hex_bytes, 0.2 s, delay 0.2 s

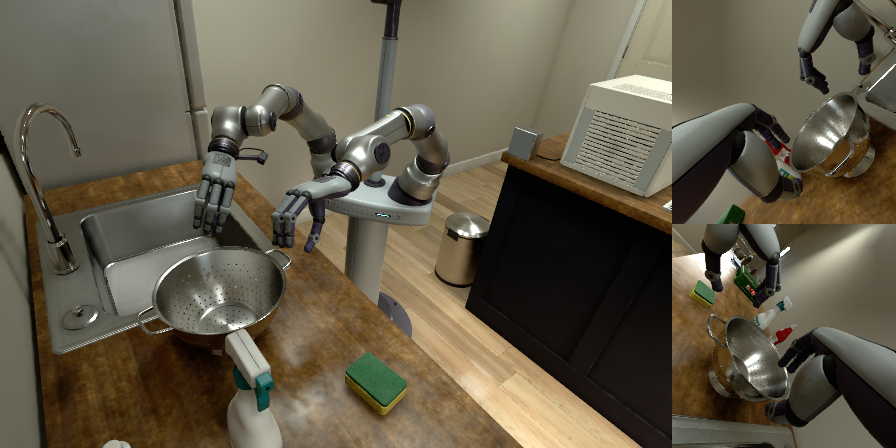R -228 462 688, -22 86 -47, 24 -42 -88, 56, tips 17 15 137, 26 87 138, 6 88 138, -15 89 134. L -57 453 624, -23 80 -55, 70 53 48, 56, tips 17 -15 137, 26 -88 138, 6 -88 138, -15 -88 134. Camera 1547, 3 55 84, 100 -5 0

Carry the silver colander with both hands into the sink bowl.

80080C8148008008007858008008008008008008008008008008008008107F881E800800800783800800800800800800800800800800800800
